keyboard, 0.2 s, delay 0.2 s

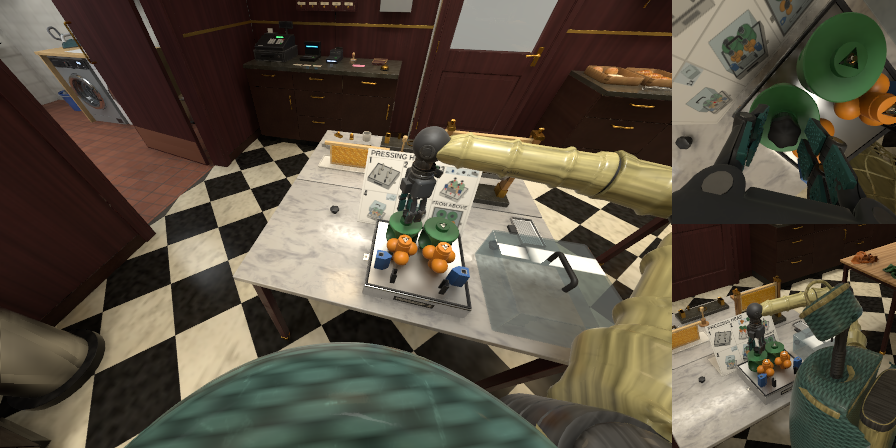R 238 504 528, 0 100 0, 21 0 -98, 49. Base. Camera 699, 0 73 68, 100 0 0

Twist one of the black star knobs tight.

> f1 w1 q19
